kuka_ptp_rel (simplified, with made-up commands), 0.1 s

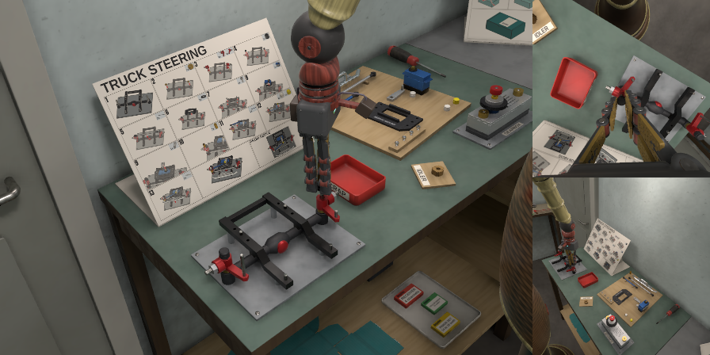R joints -34 20 41 96 0 24 -2, 443 279 988, 0 0 -100, -58 81 0, 15. Torso joints 415. Base. Camera -200 773 1621, 68 -40 -61, -55 -83 -7

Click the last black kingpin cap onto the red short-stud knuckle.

PTP_REL {A1 0.00, A2 0.25, A3 0.10, A4 -0.13, A5 0.00, A6 -0.21, A7 0.00}
GRIP(0.3)
